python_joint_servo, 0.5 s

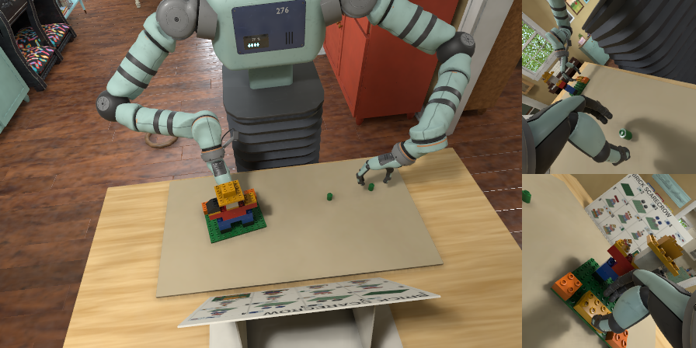R joints 23 54 -56 130 35 -84 88, 352 -168 840, 0 0 -100, 98 20 0, 33, tips 13 16 104, 17 62 105, 3 62 105. L joints 28 65 -46 101 120 -72 -56, 359 252 834, 0 0 -100, 16 99 0, 51, tips 12 -7 104, 17 -71 105, 3 -71 105. Torso joints 301. Base. Camera 965 -72 1594, -67 0 -75, 9 99 -8
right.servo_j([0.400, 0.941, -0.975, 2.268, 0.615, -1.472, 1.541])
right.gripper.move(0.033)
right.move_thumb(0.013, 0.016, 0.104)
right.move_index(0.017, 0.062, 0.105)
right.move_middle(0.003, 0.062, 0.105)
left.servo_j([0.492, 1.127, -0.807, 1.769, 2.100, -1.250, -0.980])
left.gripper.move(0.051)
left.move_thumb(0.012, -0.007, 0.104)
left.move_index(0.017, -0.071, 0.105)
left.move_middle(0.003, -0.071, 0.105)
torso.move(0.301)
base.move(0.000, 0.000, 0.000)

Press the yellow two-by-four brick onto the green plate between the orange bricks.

right.gripper.move(0.016)
right.move_thumb(0.013, 0.024, 0.104)
right.move_index(0.018, 0.052, 0.105)
right.move_middle(0.003, 0.052, 0.105)
left.gripper.move(0.052)
left.move_index(0.017, -0.072, 0.105)
